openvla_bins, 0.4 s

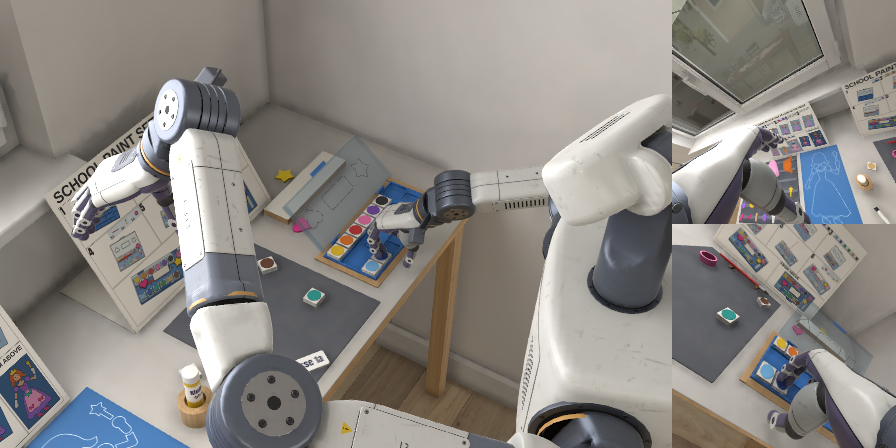R 110 60 1788, 0 72 70, -85 -37 38, 43, tips 15 18 124, 24 76 125, 6 75 125, -10 40 66, -21 39 60. L -243 1 1146, 1 72 69, 98 14 -16, 96, tips 15 12 123, 21 -106 124, 4 -106 125, -13 -107 122, -28 -104 102. Base. Camera 1310, -1 -72 -69

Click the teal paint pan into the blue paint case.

87 128 94 128 128 128 115 128 128 128 128 127 128 128 127 127 128 128 128 128 128 128 128 128 128 128 128 128 255 128 128 128 128 128 128 128 128 128 128 128 128 128 128 128 128 128 128
